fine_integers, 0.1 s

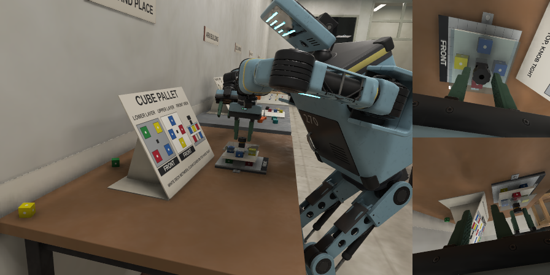R 416 -253 145, 31 62 -72, -89 45 0, 34. L 407 -10 103, 3 1 -100, 87 -49 2, 38. Base. Camera 754 980 352, -20 -95 -24, -98 20 5
41593,-25336,14479,-12808,20699,5183,3403,40651,-980,10312,27033,15833,448,3802,0,0,0

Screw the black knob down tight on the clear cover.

41597,-25341,14450,-12809,20703,5186,3403,40589,-1022,10321,26282,16986,355,3802,-8,16,-1
